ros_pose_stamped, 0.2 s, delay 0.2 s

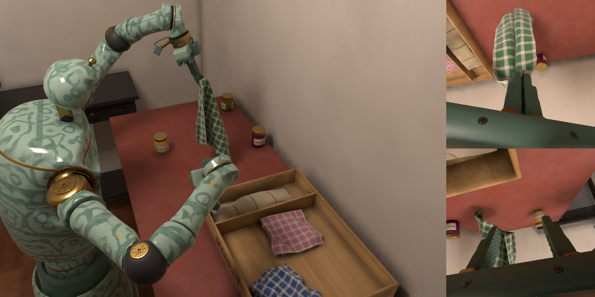R 481 -197 160, -1 75 -66, -100 -1 0, 60. L 556 68 362, 32 -12 -94, 47 88 4, 2. Base. Camera 239 -1020 906, 28 75 -60, 93 -35 -1
right_pose: {position: {x: 0.4810, y: -0.1972, z: 0.1597}, orientation: {x: -0.646, y: 0.643, z: 0.293, w: 0.289}}
right_gripper: {position: 0.0596}
left_pose: {position: {x: 0.5560, y: 0.0680, z: 0.3624}, orientation: {x: 0.242, y: 0.955, z: -0.021, w: 0.172}}
left_gripper: {position: 0.0019}
base: {forward: 0.0000, left: 0.0000, turn_left: 0.000}

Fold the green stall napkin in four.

right_pose: {position: {x: 0.4763, y: -0.1856, z: 0.1514}, orientation: {x: -0.638, y: 0.633, z: 0.310, w: 0.309}}
left_pose: {position: {x: 0.5339, y: 0.0361, z: 0.3628}, orientation: {x: 0.110, y: 0.979, z: -0.059, w: 0.161}}
left_gripper: {position: 0.0009}
base: {forward: 0.0002, left: 0.0000, turn_left: 0.000}
